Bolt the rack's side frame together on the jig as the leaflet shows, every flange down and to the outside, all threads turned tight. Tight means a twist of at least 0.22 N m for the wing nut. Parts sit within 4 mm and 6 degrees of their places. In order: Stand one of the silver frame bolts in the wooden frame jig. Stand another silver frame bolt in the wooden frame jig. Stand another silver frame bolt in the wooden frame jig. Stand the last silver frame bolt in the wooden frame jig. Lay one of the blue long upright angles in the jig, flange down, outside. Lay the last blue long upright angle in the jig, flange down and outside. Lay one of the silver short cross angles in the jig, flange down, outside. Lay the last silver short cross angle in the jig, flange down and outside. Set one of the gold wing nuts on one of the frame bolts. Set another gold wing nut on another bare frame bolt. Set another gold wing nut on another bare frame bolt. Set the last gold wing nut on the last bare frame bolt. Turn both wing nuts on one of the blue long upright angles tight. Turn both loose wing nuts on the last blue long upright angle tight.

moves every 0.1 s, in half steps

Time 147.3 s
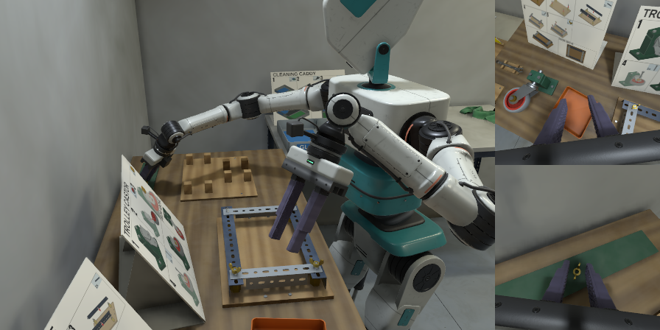C524 R396676616448581527545500589033e497610633 L510616423459586472443500582042e594598415

R500506500
hold
hold
R500498500500500502467
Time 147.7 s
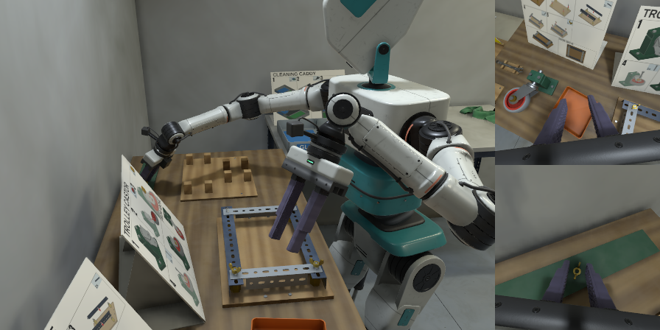C524 R397676616448581527545500589033e497610633 L510616423459586472443500582042e594598415

hold
R500500500500500500500
hold
hold
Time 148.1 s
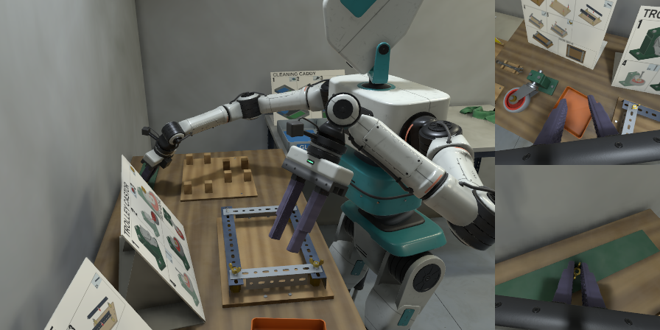C524 R397676616447581527545500589014e498610633 L510616423459586472443500582042e594598415

hold
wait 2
R504474498
R511448491500498500500
R535442472500486500500
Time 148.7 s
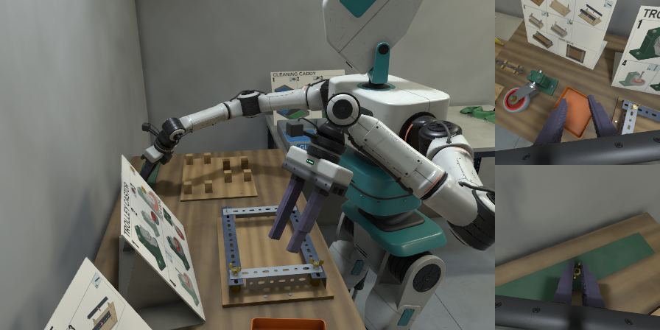C524 R397670615447581526545500589014e498608635 L510616423459587472443500582042e594598415

R558454451500476498500
R571462439500472498500
R577468434500470498500
R578474432500470498500
